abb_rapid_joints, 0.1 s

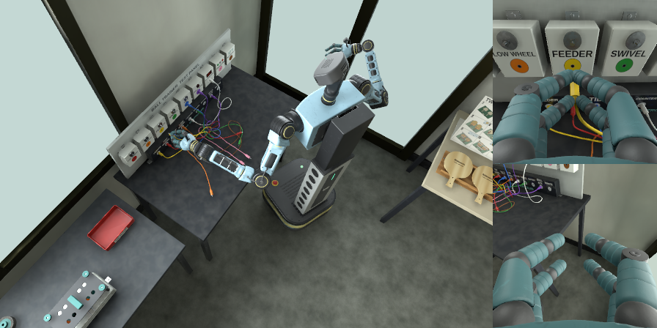R joints -19 39 48 118 105 -84 40, 405 -357 254, 58 70 -42, 77 -64 0, 22, tips 19 -19 131, 19 19 131, -19 19 131, -19 -19 131. L joints -28 32 56 107 64 -37 70, 415 653 216, 90 34 -26, 35 -94 0, 0, tips 19 3 130, 19 -7 131, -19 -7 131, -19 9 131. Torso joints 664. Base. Camera -544 887 1731, 37 -27 -89, -55 -84 3
T_ROB_R: MoveAbsJ [-19.1,39.2,47.5,118.2,105.4,-83.8,40.3], vmax, fine, tool0;
T_ROB_R: g_MoveTo 22.2;
T_ROB_R: Set_thumb [18.6,-19.2,131.0];
T_ROB_R: Set_index [18.6,19.1,131.1];
T_ROB_R: Set_middle [-18.6,19.1,131.1];
T_ROB_R: Set_ring [-18.6,-19.3,130.9];
T_ROB_L: MoveAbsJ [-27.6,31.7,56.0,107.2,64.0,-37.4,70.2], vmax, fine, tool0;
T_ROB_L: g_MoveTo 0.0;
T_ROB_L: Set_thumb [18.6,2.6,130.0];
T_ROB_L: Set_index [18.6,-6.8,130.5];
T_ROB_L: Set_middle [-18.6,-7.4,130.7];
T_ROB_L: Set_ring [-18.6,8.7,131.1];
Set_torso [663.6];
Set_base [0.0,0.0,0.0];

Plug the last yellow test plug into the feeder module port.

T_ROB_R: Set_thumb [18.6,-19.1,131.0];
T_ROB_R: Set_index [18.6,18.6,131.2];
T_ROB_R: Set_middle [-18.6,19.0,131.2];
T_ROB_R: Set_ring [-18.6,-19.2,130.9];
T_ROB_L: MoveAbsJ [-25.5,32.6,54.1,105.4,60.5,-36.6,72.2], vmax, fine, tool0;
T_ROB_L: Set_thumb [18.6,-17.9,116.5];
T_ROB_L: Set_index [18.6,24.6,108.5];
T_ROB_L: Set_middle [-18.6,24.8,108.0];
T_ROB_L: Set_ring [-18.6,-24.8,107.9];
Set_base [0.1,0.0,0.0];
